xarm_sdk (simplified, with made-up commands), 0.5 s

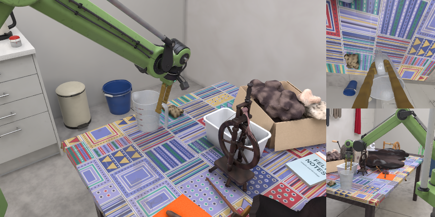R 497 665 897, -25 10 -96, -37 -93 0, 18. Camera 694 -264 1494, -17 83 -53, 98 18 -2
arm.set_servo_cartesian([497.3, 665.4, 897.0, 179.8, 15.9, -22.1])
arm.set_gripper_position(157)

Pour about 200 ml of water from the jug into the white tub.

arm.set_servo_cartesian([497.1, 665.3, 912.6, 180.0, 16.1, -21.5])
arm.set_gripper_position(1)
